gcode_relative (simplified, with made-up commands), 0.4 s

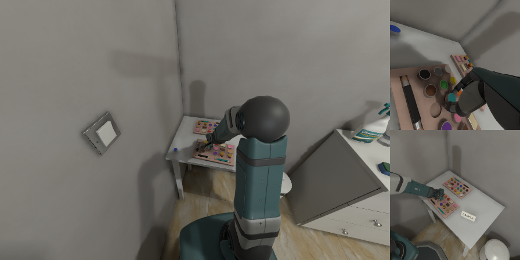R 549 -21 31, 1 -9 -100, 100 5 0, 11, tips 15 28 124, 15 64 125, 7 45 63. Base. Camera 22 160 687, 72 -11 -68, -15 -99 0

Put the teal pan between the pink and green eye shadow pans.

G91 G1 X0.0 Y0.1 Z-3.6 A0.0 B0.0 C0.0 S0.0
M100 (thumb) -0.8 -8.3 1.6
M100 (index) -1.4 8.5 1.6
